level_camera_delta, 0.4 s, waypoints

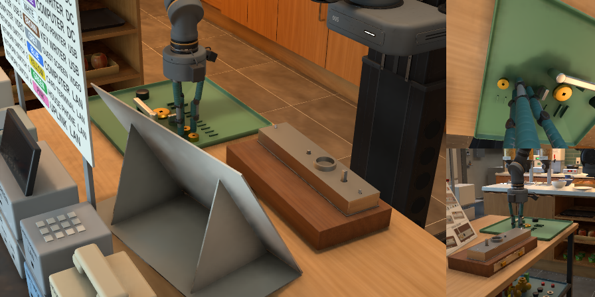R -86 725 1408, -1 100 0, -100 -1 0, 23. Camera 1567, 0 49 87, 100 -1 0

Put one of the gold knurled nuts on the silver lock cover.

R521421489500460500490
